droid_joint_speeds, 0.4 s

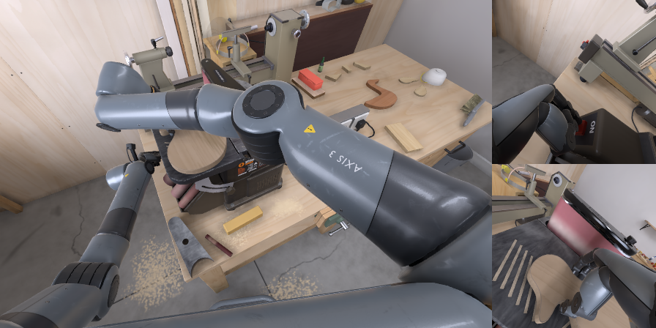R joints 93 -8 -92 42 74 -99 133, 611 118 1109, 0 1 -100, 42 -91 -1, 48, tips 16 10 124, 26 77 124, 6 74 124, -14 43 56. L joints 20 12 -4 59 34 -28 72, 699 250 887, 51 -74 -43, -59 -67 45, 0, tips 23 -44 81, 24 -48 124, 6 -44 75, -13 -40 67. Torso joints 837. Base. Head -7 54. Camera 121 -8 1582, 58 -7 -81, -12 -99 0

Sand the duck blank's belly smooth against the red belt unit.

[0.01, -0.09, 0.00, -0.09, 0.00, 0.00, -0.02, 0.65, 0.001, -0.016, 0.010, 0.002, 0.008, 0.001, 0.000, 0.007, 0.003, 0.000, 0.000, 0.000, 0.00, 0.01, 0.00, 0.01, 0.01, 0.00, -0.01, 1.00, 0.000, 0.000, 0.000, 0.000, 0.000, 0.000, 0.000, 0.000, 0.000, 0.000, 0.000, 0.000, 0.000, 0.000, 0.000, -0.004, 0.00, 0.00]
